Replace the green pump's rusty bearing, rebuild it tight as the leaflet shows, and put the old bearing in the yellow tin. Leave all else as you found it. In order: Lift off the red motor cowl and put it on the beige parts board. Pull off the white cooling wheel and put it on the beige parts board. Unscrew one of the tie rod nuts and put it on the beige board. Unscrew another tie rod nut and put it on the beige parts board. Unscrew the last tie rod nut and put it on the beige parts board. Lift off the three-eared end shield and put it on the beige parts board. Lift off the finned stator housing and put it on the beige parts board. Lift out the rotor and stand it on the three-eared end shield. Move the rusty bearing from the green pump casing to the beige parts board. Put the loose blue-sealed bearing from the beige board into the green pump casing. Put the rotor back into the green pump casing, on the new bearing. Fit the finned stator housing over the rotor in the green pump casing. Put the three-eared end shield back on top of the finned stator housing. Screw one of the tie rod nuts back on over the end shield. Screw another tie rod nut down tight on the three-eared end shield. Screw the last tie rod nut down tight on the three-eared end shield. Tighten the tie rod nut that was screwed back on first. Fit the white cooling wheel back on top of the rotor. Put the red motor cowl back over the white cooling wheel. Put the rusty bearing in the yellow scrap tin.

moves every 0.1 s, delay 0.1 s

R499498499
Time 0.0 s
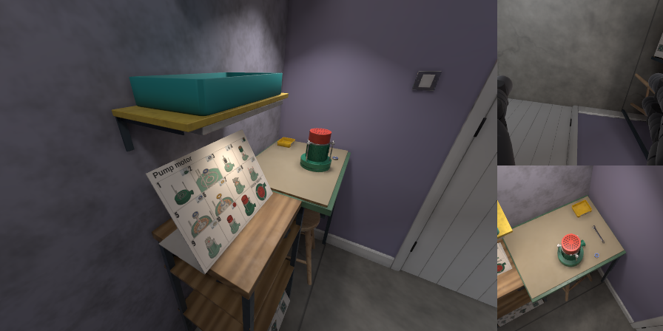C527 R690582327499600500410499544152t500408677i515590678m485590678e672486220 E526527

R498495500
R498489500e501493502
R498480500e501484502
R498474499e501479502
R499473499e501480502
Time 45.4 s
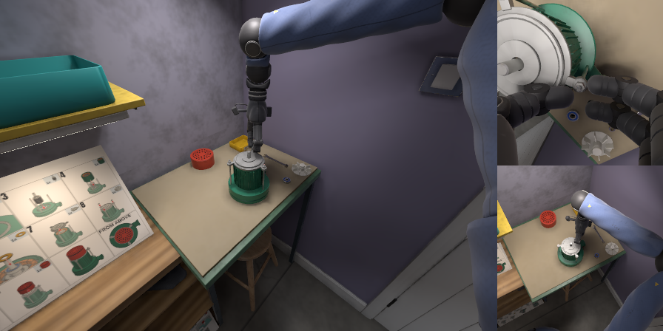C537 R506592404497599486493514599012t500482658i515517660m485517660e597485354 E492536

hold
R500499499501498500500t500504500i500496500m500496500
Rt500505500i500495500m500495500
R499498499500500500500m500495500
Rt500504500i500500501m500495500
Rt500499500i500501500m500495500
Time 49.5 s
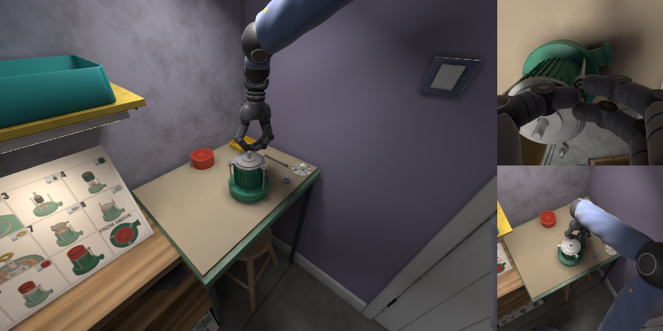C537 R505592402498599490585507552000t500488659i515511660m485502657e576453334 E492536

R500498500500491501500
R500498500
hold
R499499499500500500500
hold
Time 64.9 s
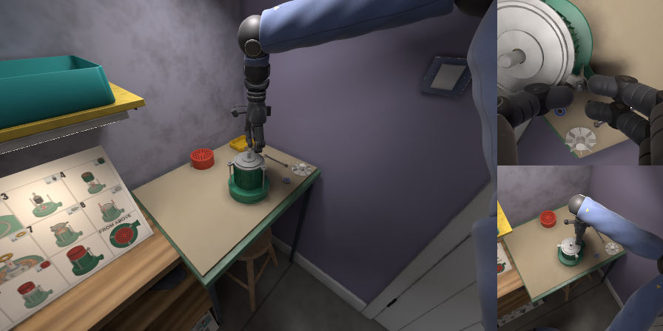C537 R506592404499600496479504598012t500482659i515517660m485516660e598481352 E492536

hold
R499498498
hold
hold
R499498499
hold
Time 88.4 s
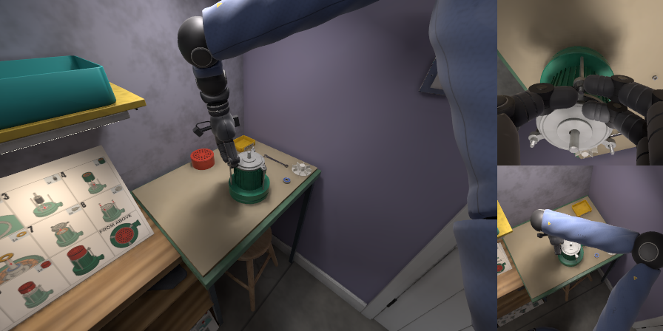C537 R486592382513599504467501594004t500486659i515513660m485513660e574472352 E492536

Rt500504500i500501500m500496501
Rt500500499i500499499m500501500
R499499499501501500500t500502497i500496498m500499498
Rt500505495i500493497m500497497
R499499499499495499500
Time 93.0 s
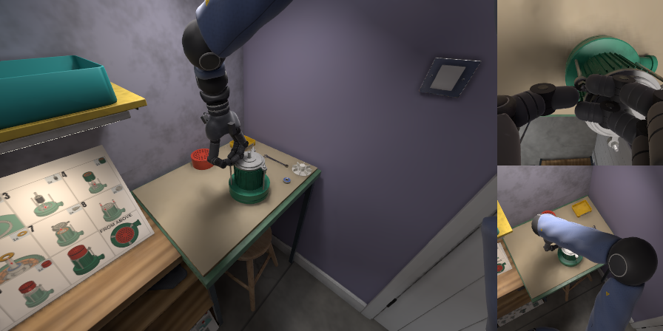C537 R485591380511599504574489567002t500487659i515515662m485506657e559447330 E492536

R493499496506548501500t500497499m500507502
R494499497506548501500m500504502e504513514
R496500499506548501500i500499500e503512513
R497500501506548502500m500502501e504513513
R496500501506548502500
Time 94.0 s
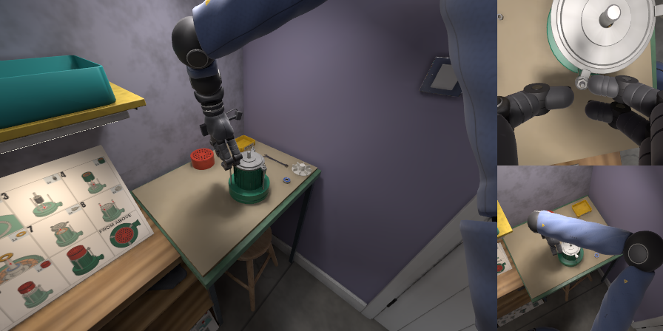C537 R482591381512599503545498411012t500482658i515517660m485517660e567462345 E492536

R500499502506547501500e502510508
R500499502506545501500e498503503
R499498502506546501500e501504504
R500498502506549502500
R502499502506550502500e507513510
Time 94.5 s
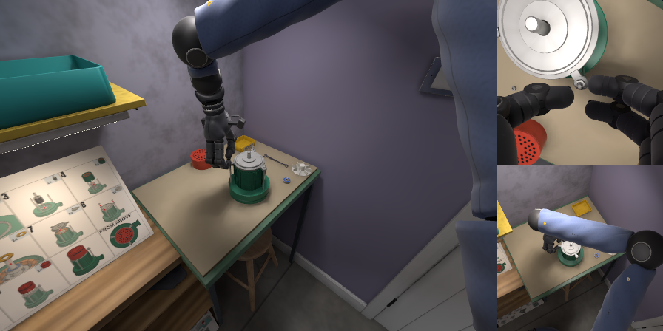C537 R482591383512599504459508409012t500482658i515517660m485517660e569466349 E492536

R503500501506549501500
R502499500506548501500
R502498499506548502500e507512507
R502498499506548502500
R503499499506548501500e506511507
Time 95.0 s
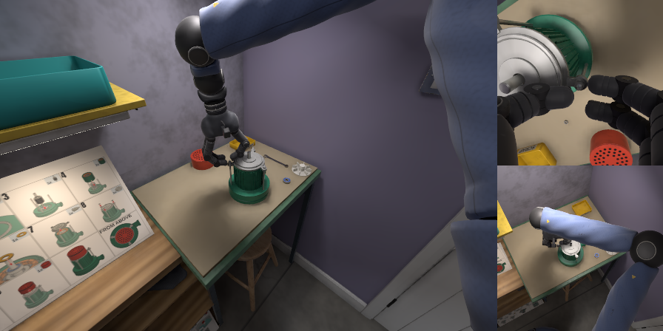C537 R483591384512599503403512479012t500482658i515517660m485517660e573473353 E492536

R503501498506548501500
R502501497506548502500e506512507
R501500497506548502500
R501498497506546501500
R501499497504530501500e503506504
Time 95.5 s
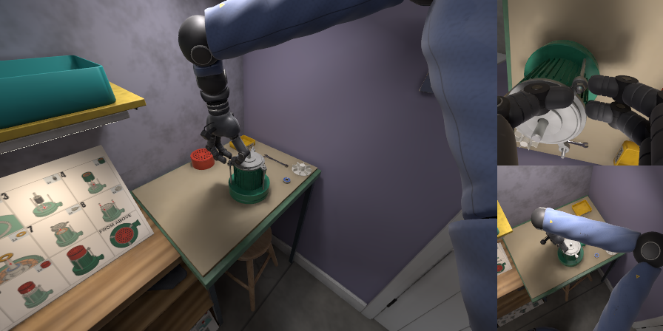C537 R485592383512599504423507564012t500482658i515517660m485517660e576478356 E492536

R500499498
R499498498500502500500
hold
hold
R499499499500498500500t500503500i500497500m500497500e499498498
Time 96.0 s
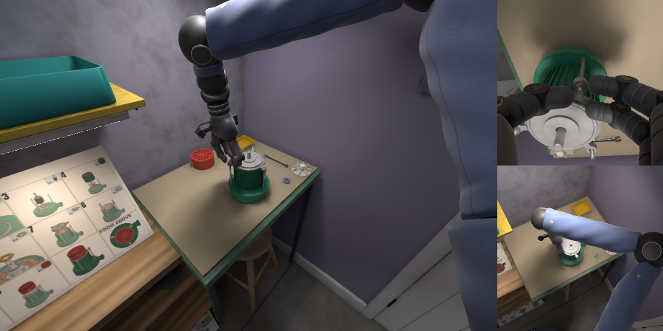C537 R485592383512599503444504583012t500482658i515517660m485517660e577479357 E492536

R499499499500497500500t500505500i500495500m500495500e497493495
Ri500495500e497491494
R499498499500501500500t500504500i500495500m500495500
R500498499500501500500t500499500i500495500m500495500
R499499500500495500500i500495500m500495500
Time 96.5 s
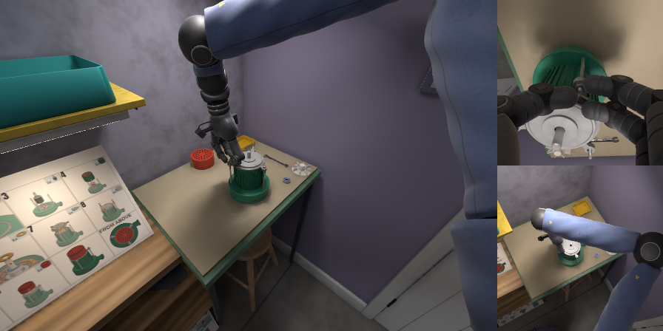C537 R485591383512599504442504581003t500486659i515512660m485512660e576475355 E492536

R498499500498478499500t500501499i500499499m500500499
R498500500495461498500t500505498i500498498m500499499
R497500501494454498500t500508496i500496496m500498497
R496499501494452499500i500495497m500497498
R496499501494452499500t500508496i500493497m500497499e496492495
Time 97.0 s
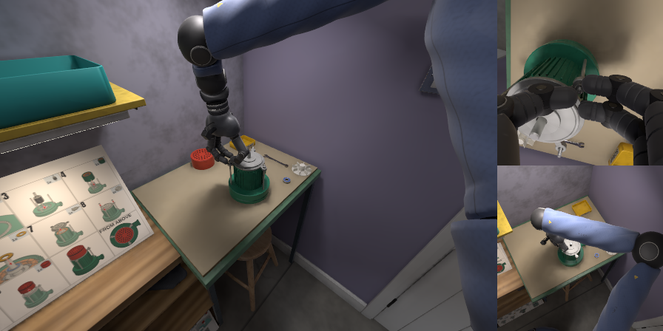C537 R485592383512599503411509545001t500486659i515511660m485508659e574474354 E492536

R495499500495452499500e494490494
R495499500495452499500e493490494
R495499499494451499500e494491494
R494499499494451499500t500508495e493491494
R494499498495451499500e493491493
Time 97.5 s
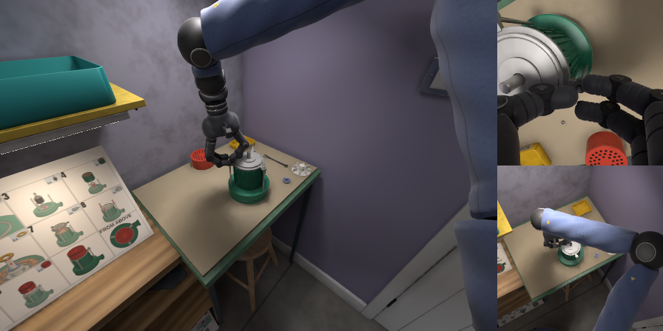C537 R483592383511599503411511457000t500486659i515511661m485505658e571469350 E492536

R494499497495450499500e493490493
R495499497495450499500e493490492
R495499496495449499500e494490492
R496499496495449499500e494490492
R497498496495450499500e495490491
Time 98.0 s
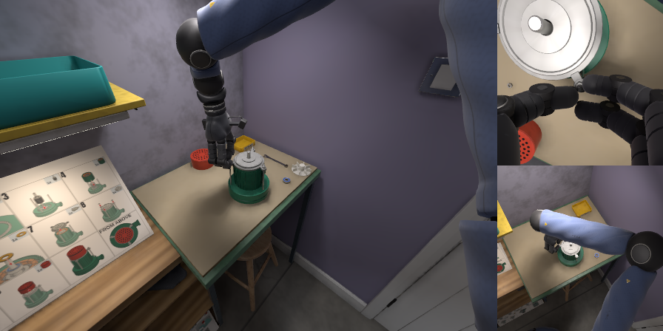C537 R482592382511599503482505402000t500487659i515511661m485505658e568463345 E492536

R498498495495450499500e495490491
R499498495495450499500t500507496i500490495m500498499e495489490
R500498496495450499500e495489490
R500498496495450499500e495489489
R501498497495450499500e495489489
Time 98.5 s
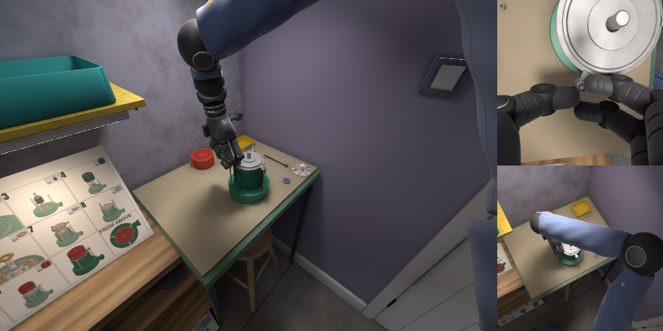C537 R482592380510599503568495427000t500488658i515513662m485504657e565456339 E492536

R501498497495450499500
R501498498495449499500
R501498499495450499500e494489488
R502498500496450499500
R501498500496449499500
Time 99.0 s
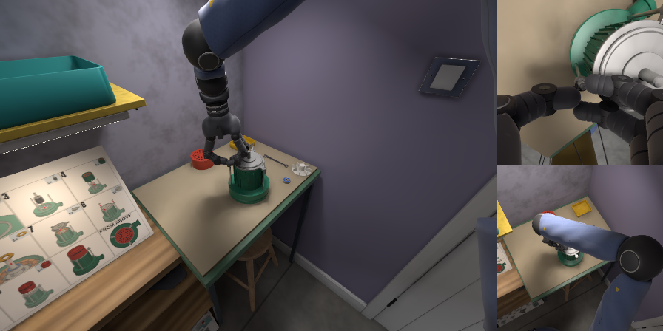C537 R484592380509600502599490513000t500489658i515514662m485504657e562450333 E492536

R501498501495449499500t500505497i500488493e492490489
R501498502495450499500
R500499502496455500500e490492490
R499499501498473500500
R498499500499490500500
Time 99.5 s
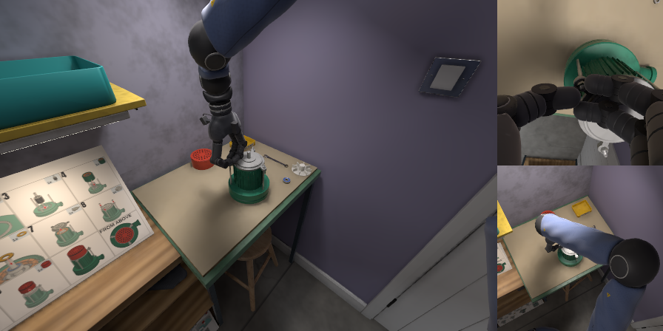C537 R485592381509600502550494587000t500489658i515513662m485504657e557444326 E492536

hold
R498499499
Rt500504498i500491495
R498498499t500501500i500497499e504505506
R497498499501506500500t500499500i500501500m500501500e513511514
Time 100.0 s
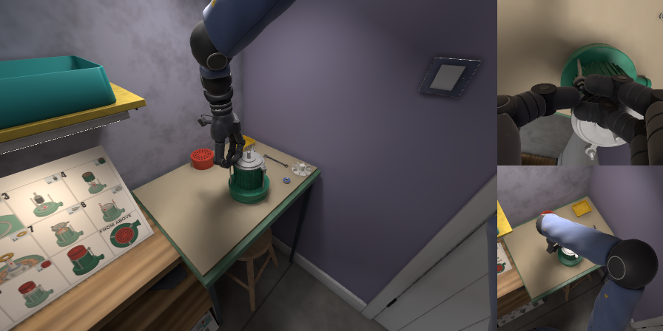C537 R485592381508600502541495591000t500489658i515513662m485504657e556443325 E492536

R496498497502523501500t500497500i500503500m500503500e530529534
R497499496503540501500t500496500i500504500m500504500e537539543
R499500497504548501500t500494500i500505499m500509501e525532532
R497500497504549500500i500503499m500509502
R495498496504549500500i500500498m500508502
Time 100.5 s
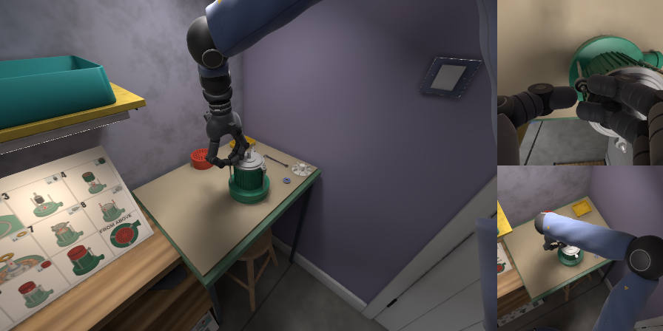C537 R485591380508600502580493560005t500485659i515517662m485508657e569455338 E492536

R495499497504549501500m500505502e504513512
R496499499505549501500
R496499501504548501500
R496499501504548501500
R497500501504548501500e502513511
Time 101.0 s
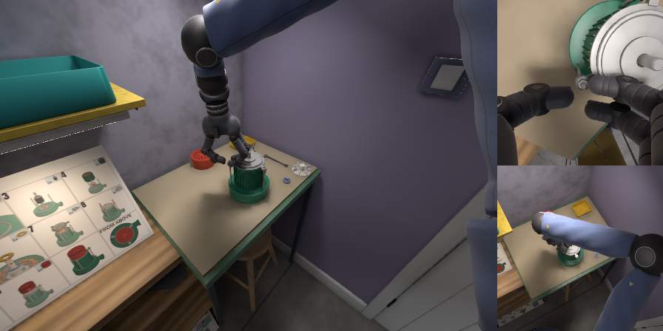C537 R483591380508600502596493473012t500482658i515517660m485516660e572462345 E492536

R497500500504548501500
R497499500504548501500
R498499502504547501500e500509507
R498499503504545501500e497503503
R498499502504546501500
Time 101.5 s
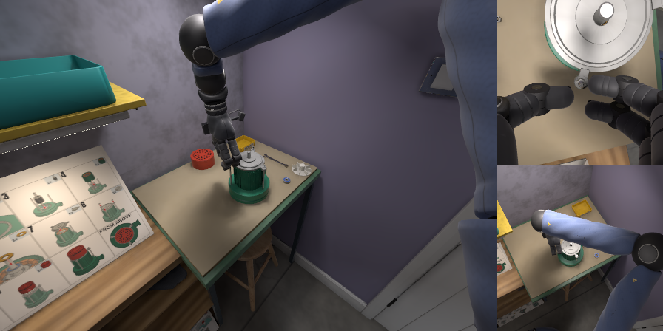C537 R482591381508600502539499408012t500482658i515517660m485516660e573468349 E492536

R499499502504548501500e503511508
R501499502504550501500
R501498502504550501500
R501499502504550501500e505513509
R502499501504550501500
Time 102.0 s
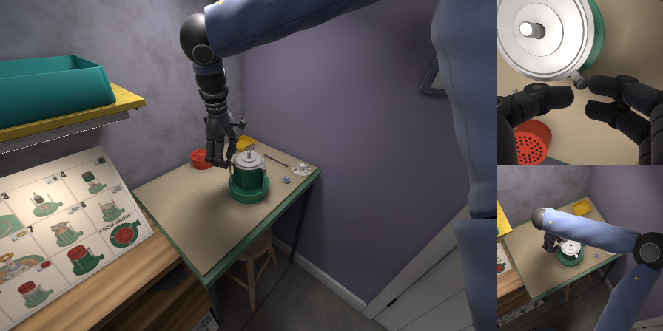C537 R482591383508600502452506413012t500482658i515517660m485516660e576473353 E492536

R502498500504549501500e505511507
R503499500504548500500
R502499500504548501500
R502499499504548501500e506511506
R503500498504547501500
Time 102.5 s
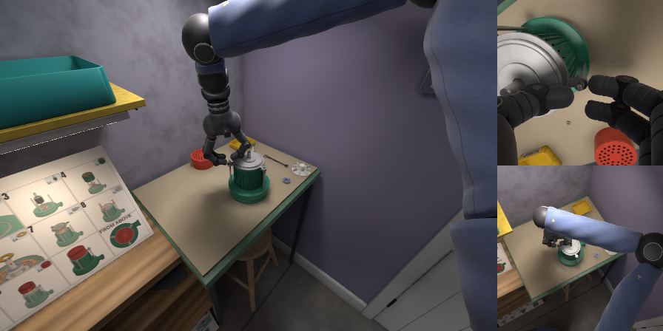C537 R484591384508600502401508485012t500482658i515517660m485516660e579479356 E492536

R502500498504545501500e504507504
R501500498504544501500e500495496
R501499497504543501500e499494496
R501498496504542501500
R501499497502529501500
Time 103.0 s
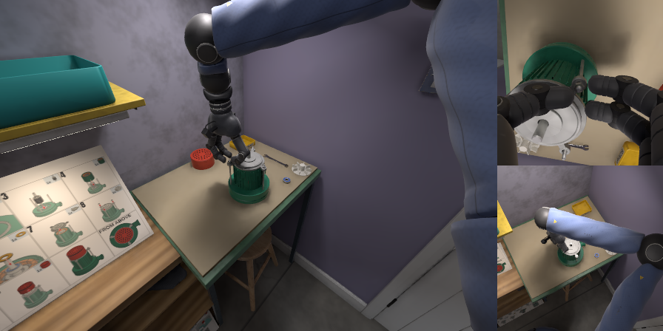C537 R485591383508600503424504565012t500482658i515517660m485516660e580479356 E492536

hold
hold
R499498499
Rt500503500i500497500m500498500e498498499
R499499499500499499500t500505500i500495500m500495500e497495497
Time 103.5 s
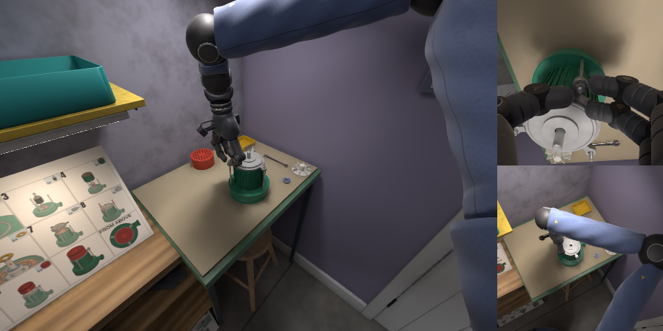C537 R485592383508600502443503582012t500482658i515517660m485516660e581481357 E492536

R499499499500498499500i500495500e496491495
R499498499500499500500t500504500i500495500m500495500e498494496
R499499499500501500500t500503500i500495500m500495500
Rt500498500i500495500m500495500
R499499499500497500500t500501499i500498499m500500499
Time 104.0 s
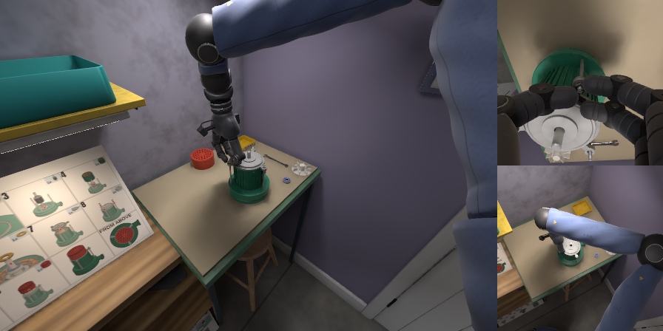C537 R485591383508600502442503581002t500487659i515512661m485510660e579477355 E492536

R499499499499482500500t500504497i500496497m500499498
R498499500497464499500t500507496i500495496m500498498e498495497
R497498500496454499500i500494496m500497498
R496498500496452499500t500507496i500492496m500497499e495491495
R496498500496452499500m500497499e494490495
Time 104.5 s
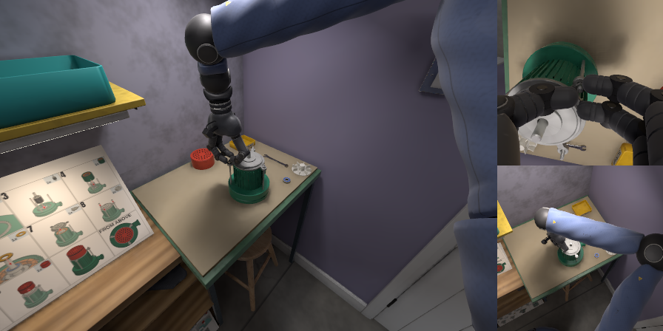C537 R485591383508600502413506548000t500487659i515512661m485507658e578475354 E492536

R495498500497451499500e494490494
R495498499496450500500t500508496e495491494
R495499499496450500500e494491494
R495499498496450499500e493490494
R495499497497450499500e493491493
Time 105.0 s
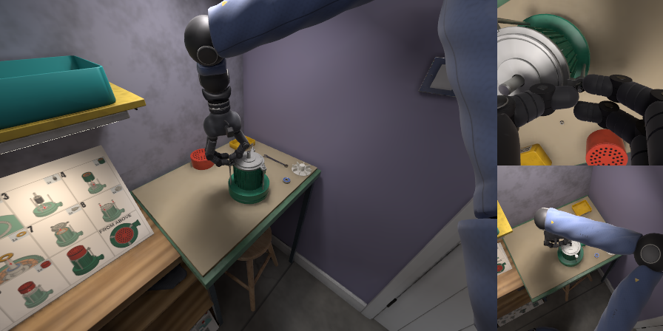C537 R483592384507600502409507459000t500487659i515512661m485504657e575469350 E492536

R495499497497449499500e494490493
R496498496496450500500e494490492
R496498496496450500500e494490492
R496498495497450500500e494490492
R497498495497450499500e494489492
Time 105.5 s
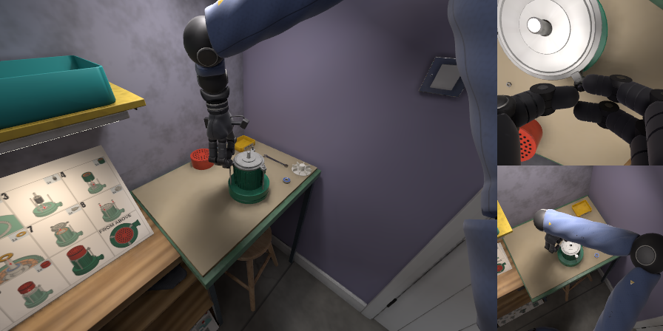C537 R482592382507600501480503402000t500487659i515512661m485504657e571463345 E492536

R498499495497449499500e494489491
R499499495497450500500e495489490
R500498495497450500500e496490490
R501498496497449499500e495490490
R501498497497450499500e495490490
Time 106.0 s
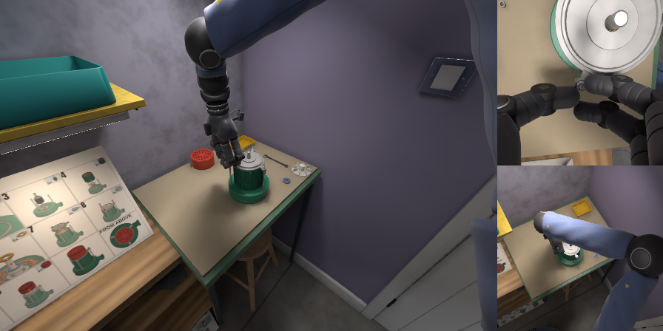C537 R482592381506600502567497426000t500488659i515513662m485504657e568456339 E492536

R501498497497450500500i500490495
R502498498497450500500e495489489
R502499499497449500500
R502498499498449500500
R502499500498450500500e491490488
